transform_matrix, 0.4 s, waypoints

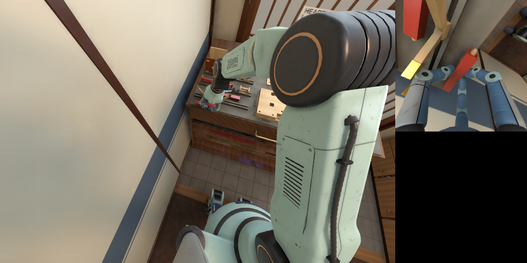R 453 300 33, 4 18 -98, -100 1 -4, 17, tips 0 -22 147, 10 9 144, -11 9 144. Base. Camera 30 228 641, 40 12 -91, 30 -95 0
matrix: -0.002 -0.999 0.043 0.453 -0.984 0.010 0.180 0.300 -0.180 -0.042 -0.983 0.033; gripper: 0.017; thumb: 0.000 -0.022 0.147; index: 0.010 0.009 0.144; middle: -0.011 0.009 0.144
base: 0.000 0.000 0.000

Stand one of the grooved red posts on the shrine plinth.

matrix: 0.045 -0.999 0.017 0.459 -0.994 -0.042 0.102 0.281 -0.101 -0.022 -0.995 0.093; gripper: 0.004; thumb: 0.000 -0.012 0.143; index: 0.016 0.003 0.144; middle: -0.016 0.003 0.144
